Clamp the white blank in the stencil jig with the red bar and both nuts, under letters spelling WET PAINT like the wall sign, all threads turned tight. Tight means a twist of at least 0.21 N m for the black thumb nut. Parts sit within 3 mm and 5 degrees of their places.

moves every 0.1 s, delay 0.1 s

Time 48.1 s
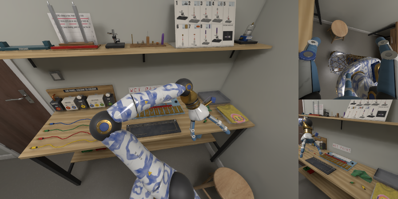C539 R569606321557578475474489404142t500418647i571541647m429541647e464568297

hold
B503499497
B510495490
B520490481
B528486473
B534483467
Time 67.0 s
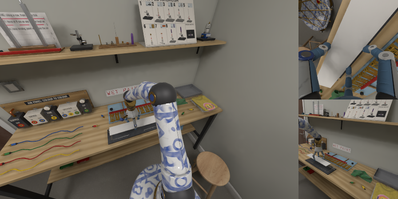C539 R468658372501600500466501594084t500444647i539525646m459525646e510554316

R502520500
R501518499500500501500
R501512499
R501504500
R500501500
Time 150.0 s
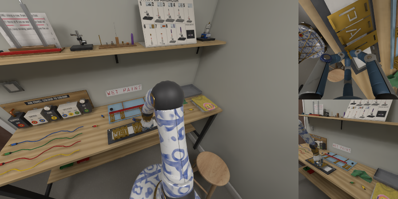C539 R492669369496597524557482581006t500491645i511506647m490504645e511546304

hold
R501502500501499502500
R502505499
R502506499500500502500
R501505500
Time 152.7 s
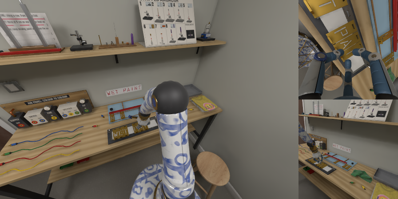C539 R481661372486592537559478578026t500479646i519510647m482510646e510543298

R451499514505500508500
R451500513503500507500
R451500514502500506500
R451500514500500505500
R451500514498500504500
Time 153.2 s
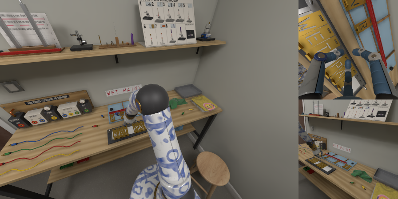C539 R456660379475586545562479576026t500479646i519510647m482510646e499548303

R451500515495500500500
R451501515492501496500e469526515
R452505515489502492500e467534519
R457509514488502490500
R468513510488502489500
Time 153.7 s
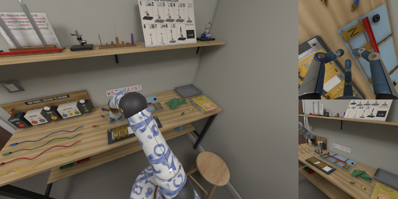C539 R427661388478592534563487577026t500479646i519510647m482510646e482562311

R480515506489501490500
R490510503494500494500
R496504502
hold
hold
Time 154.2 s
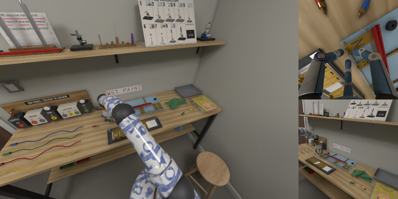C539 R417667390493598519563489577026t500479646i519510647m482510646e471580319

R500500500
hold
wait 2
R501503499
R502508498
R502511499
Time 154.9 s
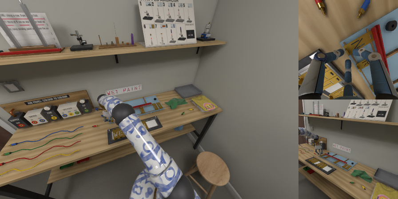C539 R417668390492598520563489577026t500479646i519510647m482510646e471580319

R501511500t500502500i497499500m502499500
R500509500t500504500i495498500m504498500
R500507500t500504500
Rt500504500i495497500m504498500
Rt500504500i495497500m504498500
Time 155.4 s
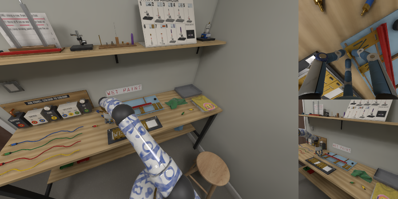C539 R417673390492598520563489577019t500482646i515509647m484509646e471582320

Rt500504500i495497500m504498500
R500500500t500504500i495497499m504498500
Rt500505500i499499499m502499500
Rt500502499i496498498m503499499
Rt500504497i492495495m507496496
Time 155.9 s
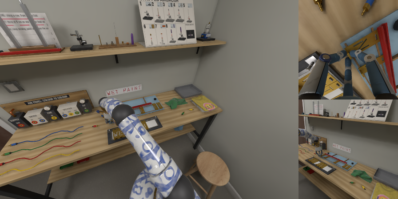C539 R417673390492598520563489577010t500487647i511506647m488507647e471582320

Rt500506496i487492493m511494494
Rt500507496m510495494
Ri487493493m509498495
hold
R501499498t500505498i488494493m509499496
